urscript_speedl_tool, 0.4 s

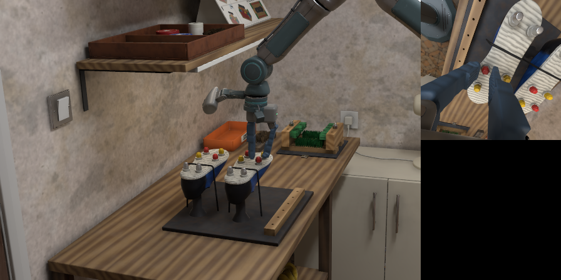R 100 556 1693, -5 100 2, -97 -6 23, 23. Camera 1557, -1 29 96, 100 5 0

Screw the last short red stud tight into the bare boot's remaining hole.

speedl(in_tool([0.022, -0.009, -0.001, 0.00, 0.15, -2.22]), a=5)
rq_move(191)
